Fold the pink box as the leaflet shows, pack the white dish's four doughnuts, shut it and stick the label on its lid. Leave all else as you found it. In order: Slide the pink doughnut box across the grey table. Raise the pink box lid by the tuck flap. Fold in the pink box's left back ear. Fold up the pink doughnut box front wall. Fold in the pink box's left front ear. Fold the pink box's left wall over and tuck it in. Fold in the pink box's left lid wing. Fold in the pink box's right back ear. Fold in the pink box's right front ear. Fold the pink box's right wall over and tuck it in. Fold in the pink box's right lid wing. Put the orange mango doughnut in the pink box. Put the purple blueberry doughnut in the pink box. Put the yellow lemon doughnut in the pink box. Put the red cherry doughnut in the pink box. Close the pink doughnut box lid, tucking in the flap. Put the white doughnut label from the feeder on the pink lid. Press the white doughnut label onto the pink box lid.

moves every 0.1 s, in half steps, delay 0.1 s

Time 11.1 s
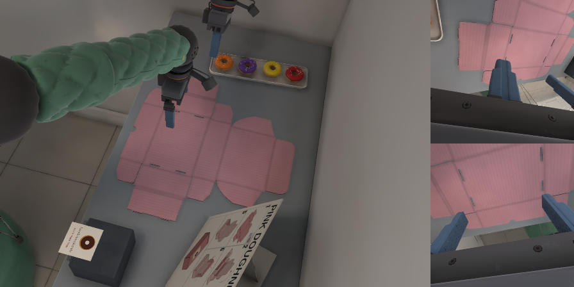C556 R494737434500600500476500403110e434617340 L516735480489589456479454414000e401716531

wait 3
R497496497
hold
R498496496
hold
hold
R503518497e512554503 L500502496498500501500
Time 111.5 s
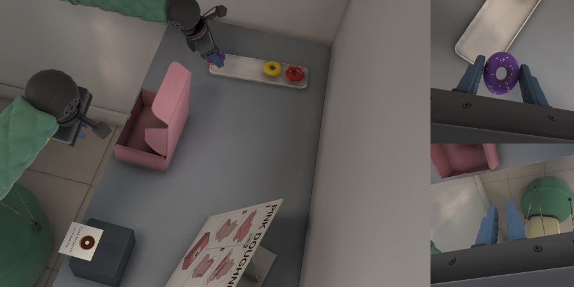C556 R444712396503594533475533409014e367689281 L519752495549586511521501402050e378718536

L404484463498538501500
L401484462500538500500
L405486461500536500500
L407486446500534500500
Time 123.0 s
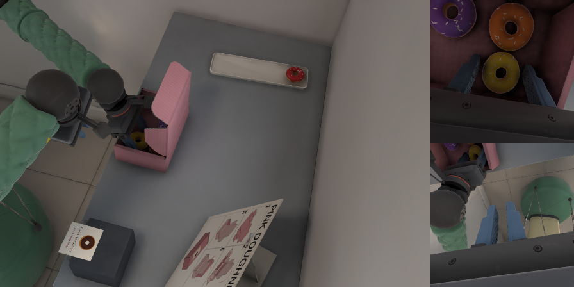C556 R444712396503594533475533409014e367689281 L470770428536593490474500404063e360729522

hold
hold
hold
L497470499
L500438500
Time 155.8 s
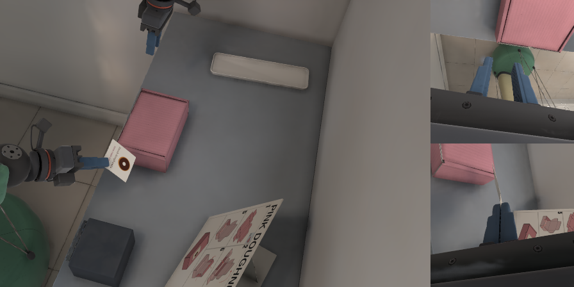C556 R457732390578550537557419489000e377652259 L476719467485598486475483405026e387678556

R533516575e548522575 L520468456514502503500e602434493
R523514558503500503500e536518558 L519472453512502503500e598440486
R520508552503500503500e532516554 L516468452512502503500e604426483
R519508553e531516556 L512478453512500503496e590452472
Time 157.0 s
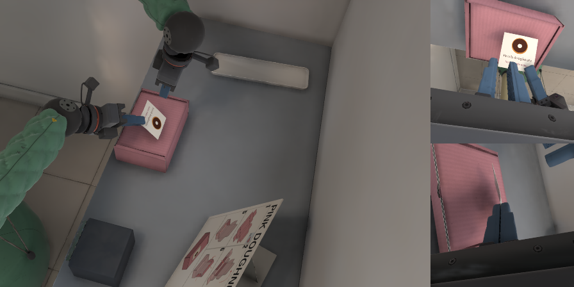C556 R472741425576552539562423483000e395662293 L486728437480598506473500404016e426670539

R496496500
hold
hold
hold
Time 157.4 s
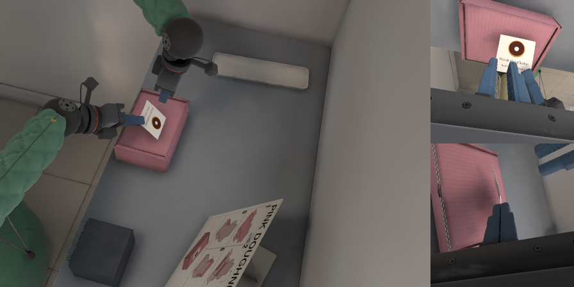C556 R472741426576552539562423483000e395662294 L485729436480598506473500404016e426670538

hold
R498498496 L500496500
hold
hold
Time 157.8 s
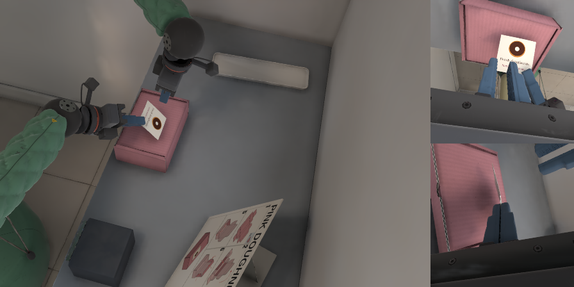C556 R472741425576552539562423483000e395662293 L486729436480598506473500404016e426671538

hold
R495516504502500506500 L491522493
R494534507502500510500 L483550486
R489540505505500515500 L473576479
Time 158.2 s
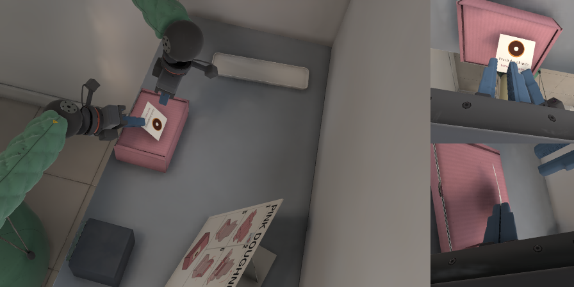C556 R472744426574554540564425483000e395663294 L485732435480598506473500404016e426671538

R487534501507500521500 L473584477
R486532502506500524500 L475574478
R490526502504500520500 L483556486
R494514501503500512500 L489538494498500496500
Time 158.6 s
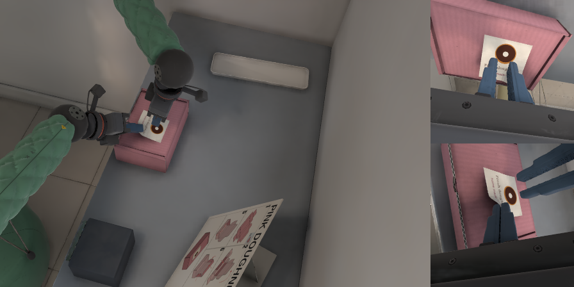C556 R470752427566563542574436480000e395664296 L480749431480598506473500404016e423680534

L492528497498500496500
L496522500498500496500
R497496499500500500510 L496520500498500496500
R497494499 L496512500499500494500
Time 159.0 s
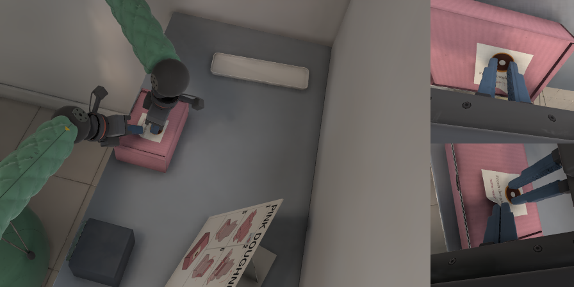C556 R470753427564564542576438479000e396663296 L479756431482598505473500404016e421683533

R496490500500500500508 L497506499498500494500
R487482495e507484497 L498506501492500497500
R479474487500500500503 L498506501491498500500
R472466481 L498506501497498499500
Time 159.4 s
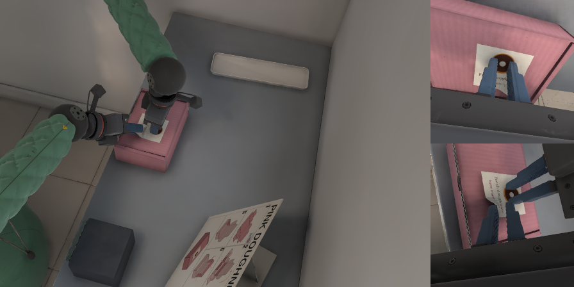C556 R468750426564564542576438479016e396661295 L479756431485599501474497404016e419683534

R468458481499500498505 L497506499507500497500
R459442476498500496500 L497506499512502497500
R449428472499500494506e494464455 L497504499512502497500
R444420467499500492500 L496506500504500498500
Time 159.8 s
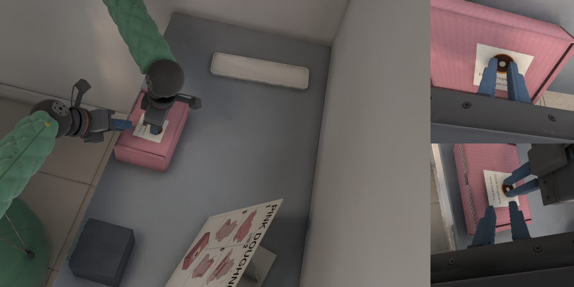C556 R461740421565564542575437480027e395657288 L479756431487599506473502404016e420683533

R443420468497500493504 L494504502494498501500
R452432475 L486496504491500500500
R463448481498500496500 L475486507496500495500
R479472492 L469488509499500492500
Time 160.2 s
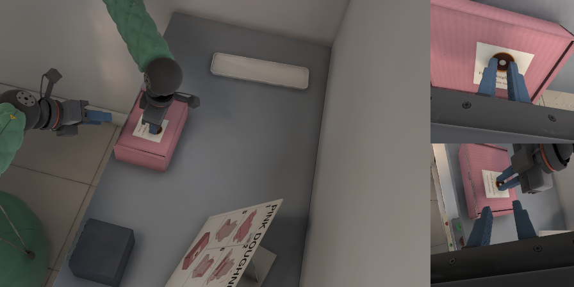C556 R451726415567562541572434480031e392649277 L478756431488599503473499404016e419682535

L469496509498500490500
L478508505499500492500
L492514501498500496500
L497508499494500501500
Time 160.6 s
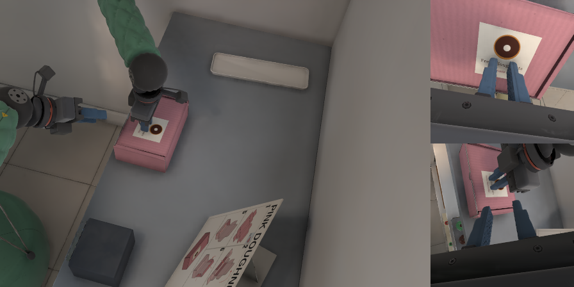C556 R449724414568561541572433481031e392648275 L473756432494600502473500404016e416680540

L497504499489500500500
L498504501489500490500
L498506501490498478500
L496506502498498481500
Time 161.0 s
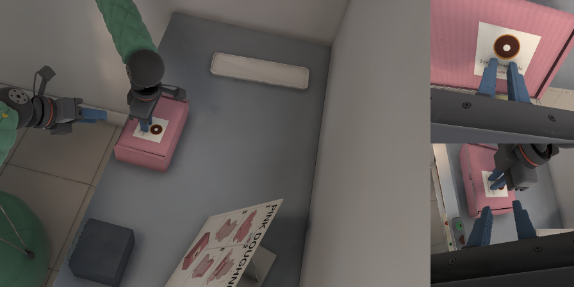C556 R449724414568561541572433481031e392648275 L473756432499600495473495404016e414678542

L496506500509500492500
L496504500514500496500
L497504499513500499500
R497496499 L498504501511500510500
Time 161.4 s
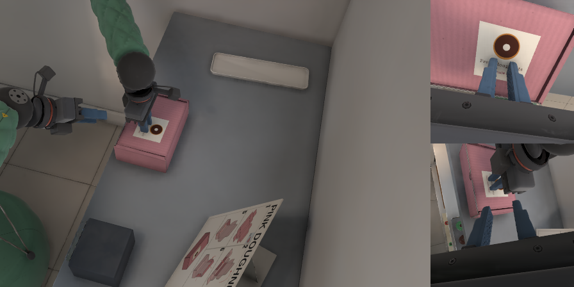C556 R449724414568561541572433481031e392648275 L473756432506600501474503404016e413679543

L496504502510498522500
L496504502507498517500
L496504502503500507500
hold
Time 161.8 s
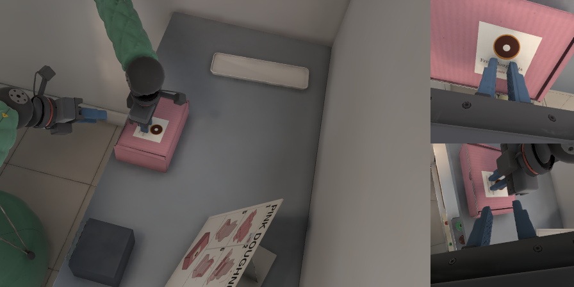C556 R449724414568561541572433481031e392648275 L473756432496600506474505404016e416681539

L496506502
hold
hold
R494490496500500500508e504488498 L496476502496500502503
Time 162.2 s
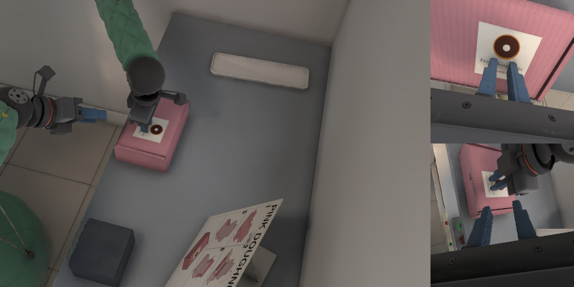C556 R449724414568561541572433481031e392648275 L473756432496600506473505404016e416681538

R490480491500500500525e501484493 L500446504493500503530
R486470487e501474487 L506416513493500505500
R480466485502500499518e497476484 L508406518499500507540
R478462485 L511398521501500508537
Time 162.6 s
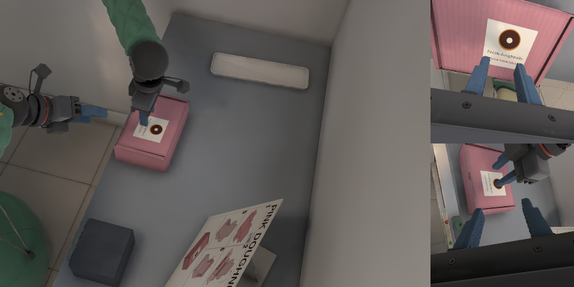C556 R448720412568561541572433481066e391645273 L474744434493600502473500404048e417676542

R480464485500500500508 L511402521504500509534
R484472487 L510422518503500507500
R490478491 L509438516502500506500
R494488496 L504466509
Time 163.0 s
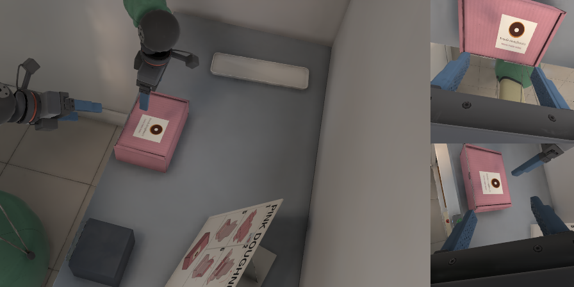C556 R444713410568561541572433480080e390640269 L477726438487599504473500404090e422665546

hold
hold
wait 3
R495496498 L496496500
hold
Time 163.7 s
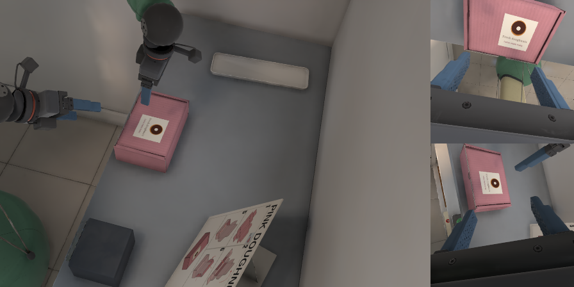C556 R444712409568561541572433480080e390639269 L478724439486599504473500404090e423663547

R496498500
hold
hold
hold
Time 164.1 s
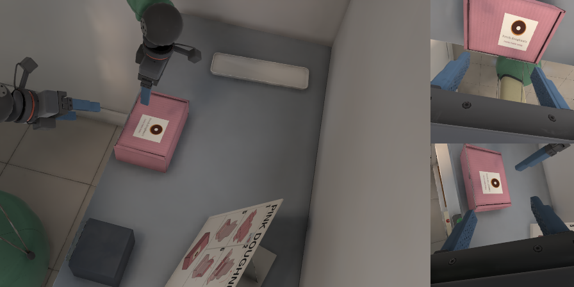C556 R444712409568561541572433480080e390639269 L478724439486599504473500404090e423663547

hold
hold
hold
hold
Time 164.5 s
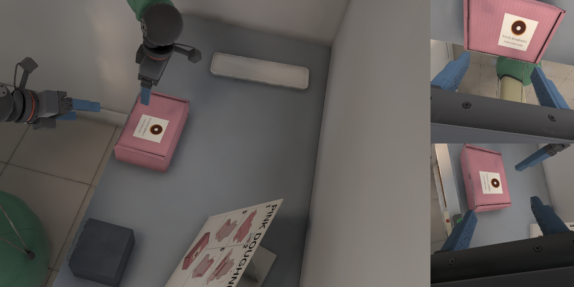C556 R444712409568561541572433480080e390639269 L478724439486599504473500404090e423663547

hold
hold
hold
hold
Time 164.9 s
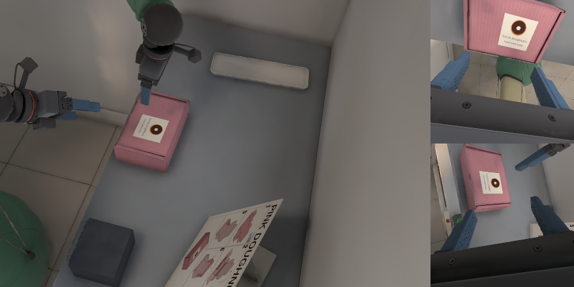C556 R444712409568561541572433480080e390639269 L478724439486599504473500404090e423663547

done
